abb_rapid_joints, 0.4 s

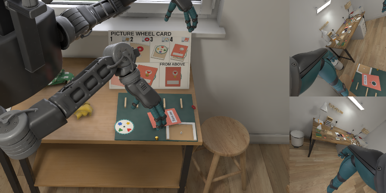R joints 99 8 -79 92 62 -97 80, 521 93 433, 0 0 -100, 100 0 0, 96, tips 15 -12 123, 21 106 124, 4 106 125, -13 107 122. L joints -36 71 80 117 88 -98 8, 352 530 485, 0 0 -100, -100 0 0, 96, tips 15 12 123, 21 -106 124, 4 -106 125, -13 -107 122. Torso joints 462. Base. Camera 946 -536 1249, -41 59 -70, 80 59 3
T_ROB_R: MoveAbsJ [99.1,8.0,-79.2,91.8,62.4,-96.5,79.5], vmax, fine, tool0;
T_ROB_R: g_MoveTo 96.0;
T_ROB_R: Set_thumb [14.9,-12.0,123.1];
T_ROB_R: Set_index [21.1,105.6,124.2];
T_ROB_R: Set_middle [3.9,106.3,125.3];
T_ROB_R: Set_ring [-12.6,106.7,121.6];
T_ROB_L: MoveAbsJ [-36.2,71.1,80.5,116.9,88.2,-98.3,8.3], vmax, fine, tool0;
T_ROB_L: g_MoveTo 96.0;
T_ROB_L: Set_thumb [15.0,12.0,123.1];
T_ROB_L: Set_index [21.1,-105.7,124.2];
T_ROB_L: Set_middle [4.0,-106.2,125.3];
T_ROB_L: Set_ring [-12.5,-106.9,121.5];
Set_torso [462.1];
Set_base [0.0,0.0,0.0];

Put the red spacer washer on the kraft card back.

T_ROB_R: MoveAbsJ [99.1,8.1,-79.3,91.7,62.4,-96.6,79.3], vmax, fine, tool0;
T_ROB_L: MoveAbsJ [-36.2,71.0,80.4,117.1,88.2,-98.0,8.6], vmax, fine, tool0;
Set_base [-39.1,52.8,-7.5];
